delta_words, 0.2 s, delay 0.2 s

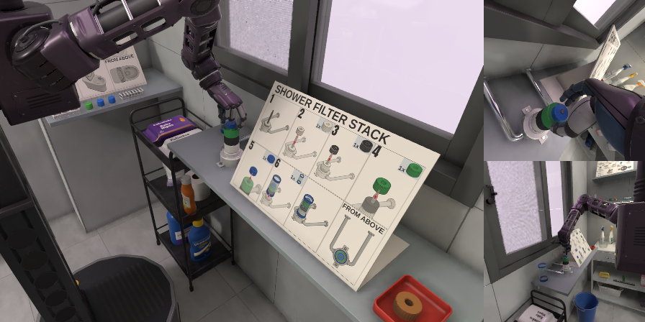R -33 456 829, 0 100 0, 86 0 -52, 40, tips 12 13 104, 20 66 105, 5 66 106, -8 34 51, -18 33 46. Base. Camera 587, 0 58 81, 100 1 0

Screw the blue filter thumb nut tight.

R left 1 ccw 47 open 1t500500500i500500500m501500499r500500503l500500501 B500500500
